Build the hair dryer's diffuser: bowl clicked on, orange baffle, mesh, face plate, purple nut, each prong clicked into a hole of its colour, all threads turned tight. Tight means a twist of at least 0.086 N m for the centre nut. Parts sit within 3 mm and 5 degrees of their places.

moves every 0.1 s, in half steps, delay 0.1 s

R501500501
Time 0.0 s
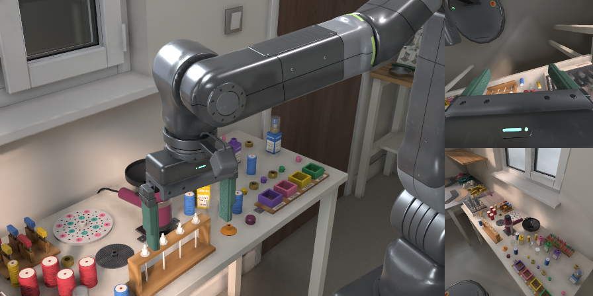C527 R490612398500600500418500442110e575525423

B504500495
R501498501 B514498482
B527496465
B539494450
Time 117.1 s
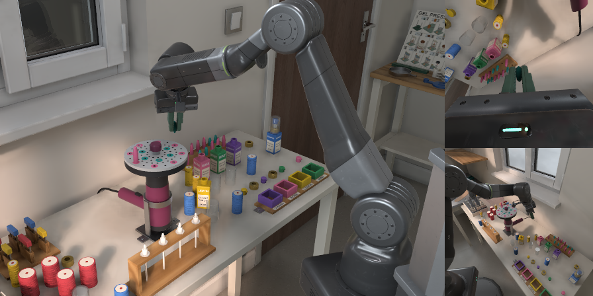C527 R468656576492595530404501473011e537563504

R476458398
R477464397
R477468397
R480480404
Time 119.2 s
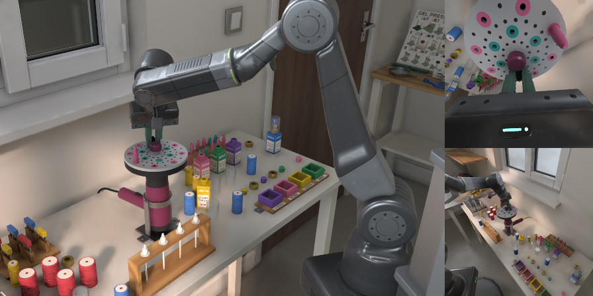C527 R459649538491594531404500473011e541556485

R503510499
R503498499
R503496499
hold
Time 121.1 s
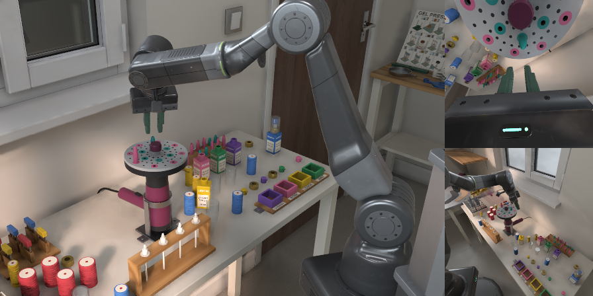C527 R458647554492595530404501473021e537559493

R530540598504502502500
R533546597504504502500
R531550594504506502500
R530552591504506502500
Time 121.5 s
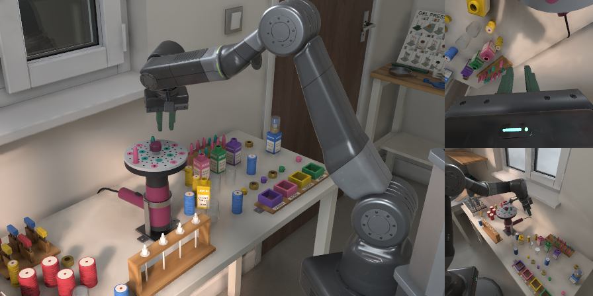C527 R464656576492595531403501475021e534564504

R529556589506506501500
R529558589506506501500
R525560589506508502500
R520562589507508503500
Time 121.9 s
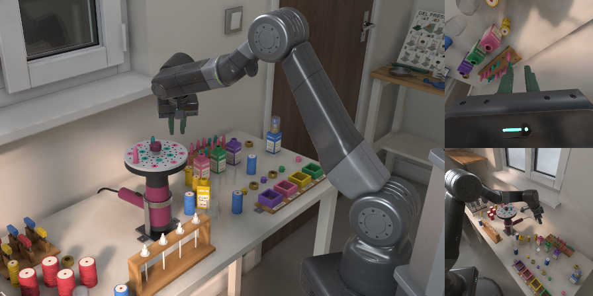C527 R470669597494594535402501480021e530572516

R515566587508506501500
R510568583506506501500
R505574579504506502500
R504576567504504502500
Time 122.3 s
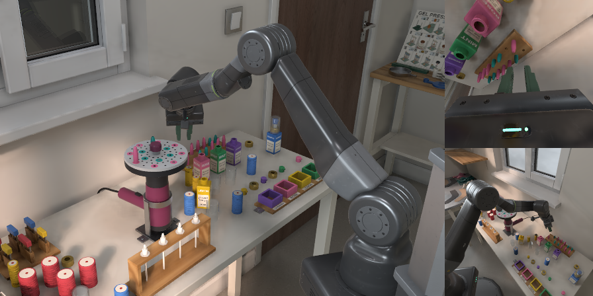C527 R473683616495592539401501485021e525584530

R505572539
R502562512
R503544499
R503526497
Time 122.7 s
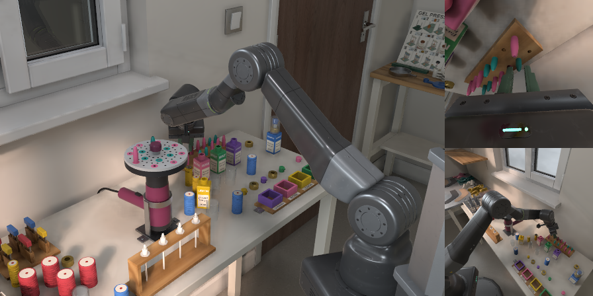C527 R473699626495592540401500487021e521597538

R503510499
hold
hold
hold
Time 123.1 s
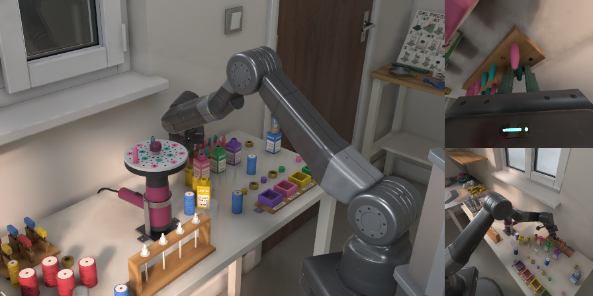C527 R473703626495591540401500487021e521599539

hold
hold
R502498496
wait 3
R503496499500500500479
hold
hold
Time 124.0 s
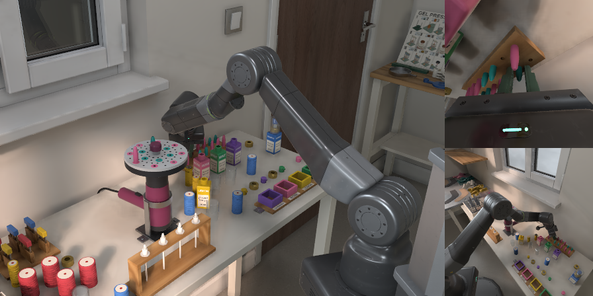C527 R473703625495591540401500487021e521599539

hold
hold
hold
R501486498
R501466498
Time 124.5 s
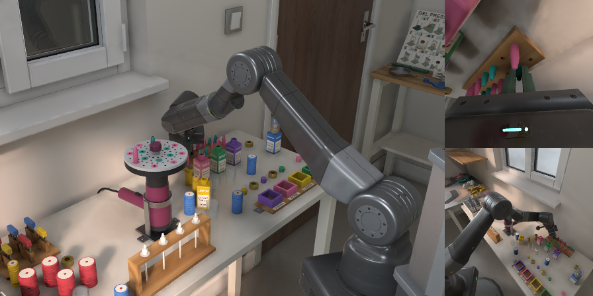C527 R473703625495591540401500487011e521599539

R502444490
R506432472
R506422455
R505418443
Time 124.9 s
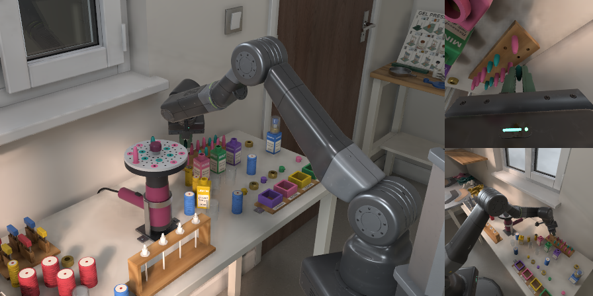C527 R474691622495591540401500487011e523592535

R505418433
R506418424
R505422417
R505428413
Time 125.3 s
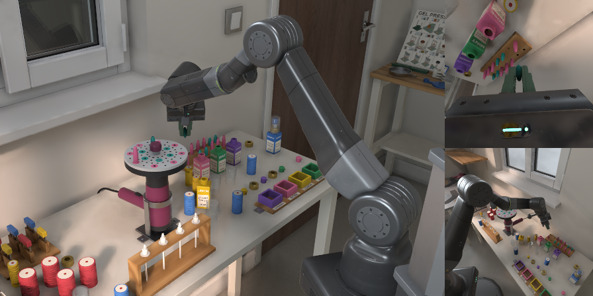C527 R474673607495591541401500487011e529577523

R502434409
R502440405
R501444402
R501446400
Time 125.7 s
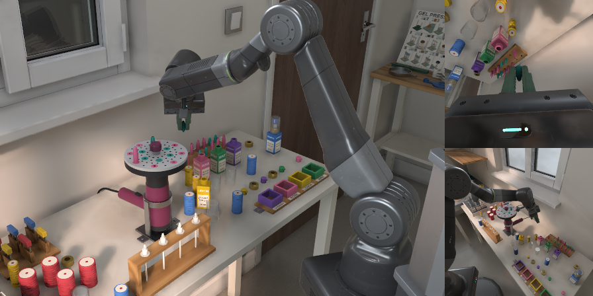C527 R474659586495591541401500487011e536565509

R500450400
R498454397
R497458396
R497460394
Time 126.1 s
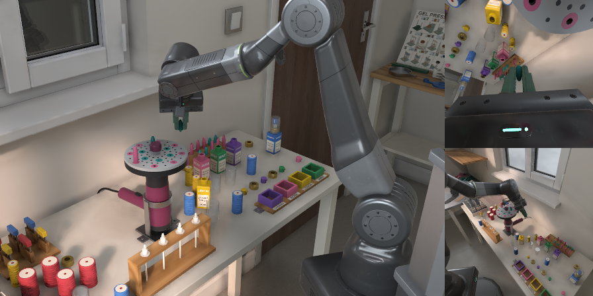C527 R474649564495591541401500487011e544556495

R496464394
R492468392
R485476393
R480486395
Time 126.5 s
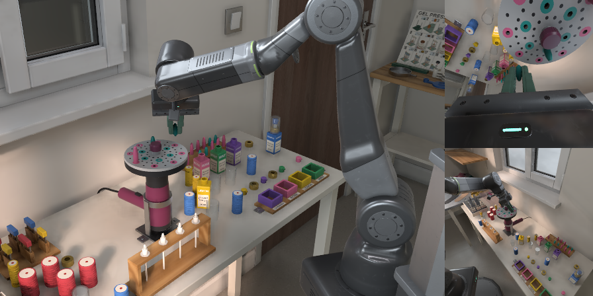C527 R472642541495591541401500487011e551552484

R473500406
R467512420
R471522446
R486528477
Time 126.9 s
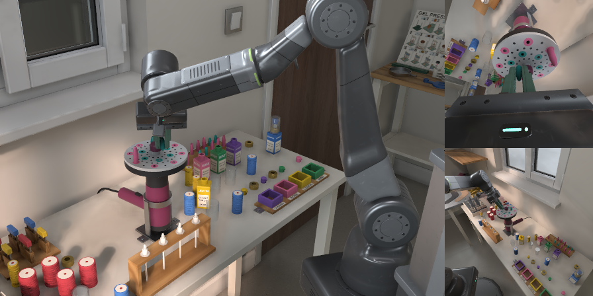C527 R465642522495591541401501487011e550552478

R499522497
R503510503
hold
hold
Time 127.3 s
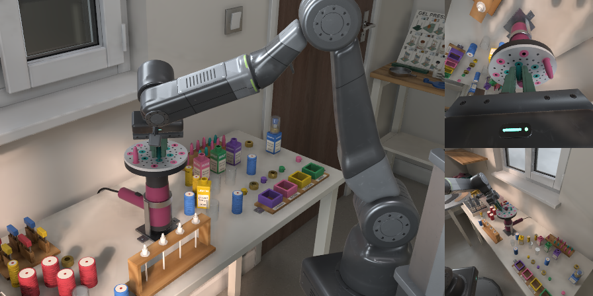C527 R464646520495591540401500487011e548553477

hold
hold
hold
R502500501
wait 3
R503500503
R502502505
R501506503
R502510501
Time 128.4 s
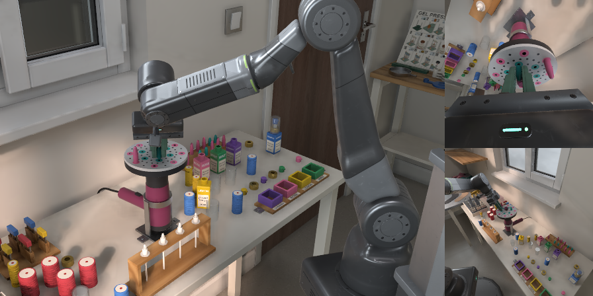C527 R464647521495591540401500487011e547553477

R503508499
hold
hold
R502504501
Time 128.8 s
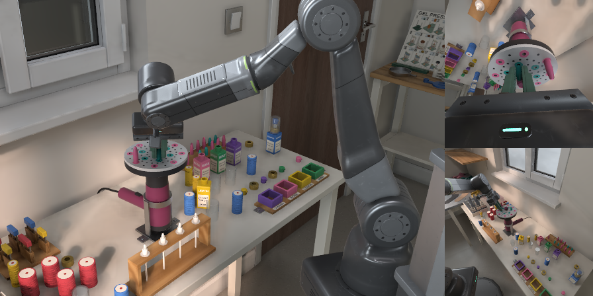C527 R464647521495591541401500487011e547553477

R502500501
R502504501
R502508501
hold
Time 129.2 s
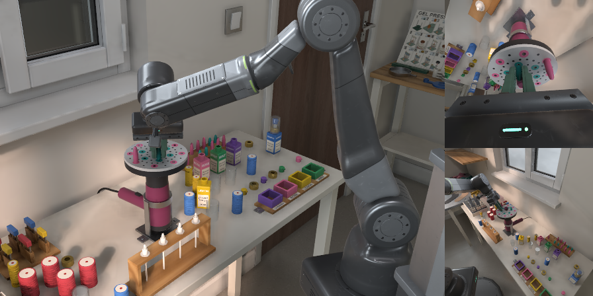C527 R464647521495591541401500487011e547553477

hold
R501506503
R501504503
R499504502
R500504500
